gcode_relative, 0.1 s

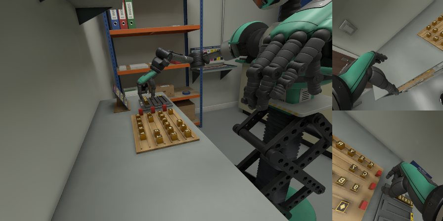R 585 -203 83, 1 -1 -100, 100 5 1, 16, tips 15 25 125, 15 69 126, 7 42 73, -10 41 64, -22 40 58. L 402 360 234, -1 0 -100, -100 0 1, 96, tips 15 12 123, 21 -106 124, 4 -106 125, -12 -107 122, -28 -104 102. Camera 623 563 317, -15 -91 -37, -98 19 -8

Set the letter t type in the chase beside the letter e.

T1 G91 G1 X-1.0 Y22.8 Z0.3 A0.0 B0.0 C0.0 S15.4
T1 M100 (middle) -1.0 0.8 0.4
T1 M100 (ring) 0.0 -0.1 1.4
